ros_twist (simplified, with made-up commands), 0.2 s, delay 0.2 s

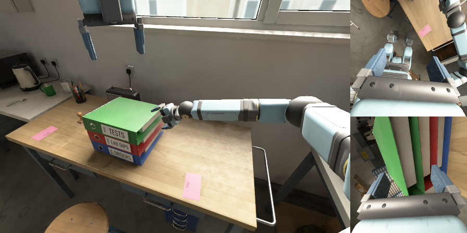R 730 -231 223, 67 49 -56, -46 -31 -83, 94. L 537 -78 606, 0 0 -100, 0 -100 0, 94. Camera 146 -37 695, 72 -34 -60, -43 -90 0

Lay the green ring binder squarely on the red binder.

right_twist: {linear: {x: -0.084, y: -0.061, z: 0.115}, angular: {x: 0.00, y: 0.00, z: 0.00}}
right_gripper: {position: 0.094}
left_twist: {linear: {x: 0.000, y: 0.000, z: 0.000}, angular: {x: 0.00, y: 0.00, z: 0.00}}
left_gripper: {position: 0.094}
